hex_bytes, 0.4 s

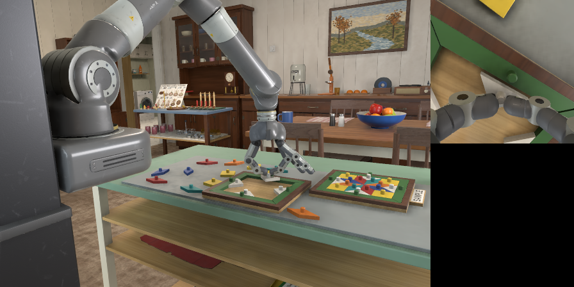R 162 308 1020, 3 100 -2, 100 -3 -9, 4, tips 0 -16 158, 30 111 168, 0 12 160, -30 126 155. Base. Camera 357, -1 19 98, 100 4 0

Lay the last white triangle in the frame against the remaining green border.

81B80E865800800800FF7800800800800800800800800800800800800800800800
